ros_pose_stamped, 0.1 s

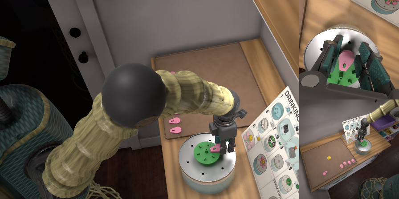R 581 -403 147, 0 0 -100, -46 -89 0, 35. Base. Camera 90 -832 1142, 33 59 -74, 76 -63 -16
pose: {position: {x: 0.5814, y: -0.4033, z: 0.1474}, orientation: {x: -0.972, y: 0.236, z: 0.001, w: 0.002}}
gripper: {position: 0.0354}
base: {forward: 0.0000, left: 0.0000, turn_left: 0.000}

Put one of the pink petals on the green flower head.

pose: {position: {x: 0.5814, y: -0.4038, z: 0.1472}, orientation: {x: -0.972, y: 0.236, z: 0.000, w: 0.002}}
gripper: {position: 0.0455}
